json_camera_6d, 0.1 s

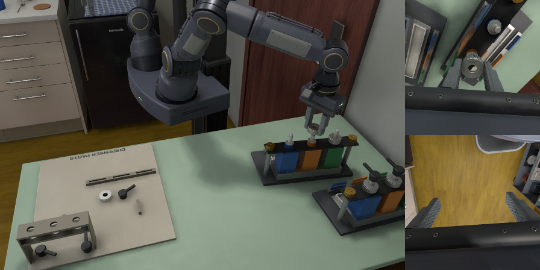R -464 -518 1407, -1 78 62, 47 55 -69, 110. L 320 -21 992, 0 78 62, -62 -49 61, 34. Base. Camera 775, 1 -78 -62
{"right": {"position": [-0.464, -0.518, 1.407], "rotation": [0.884, -0.286, 0.371, 0.468, 0.551, -0.691], "gripper": 0.110}, "left": {"position": [0.320, -0.021, 0.992], "rotation": [-0.781, 0.384, -0.493, -0.625, -0.486, 0.611], "gripper": 0.034}, "base": [0.000, 0.000, 0.000]}

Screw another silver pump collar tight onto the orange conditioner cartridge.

{"right": {"position": [-0.464, -0.518, 1.407], "rotation": [0.884, -0.286, 0.371, 0.468, 0.550, -0.691], "gripper": 0.110}, "left": {"position": [0.321, -0.017, 0.996], "rotation": [-0.781, 0.385, -0.493, -0.625, -0.486, 0.611], "gripper": 0.031}, "base": [0.000, 0.000, 0.000]}
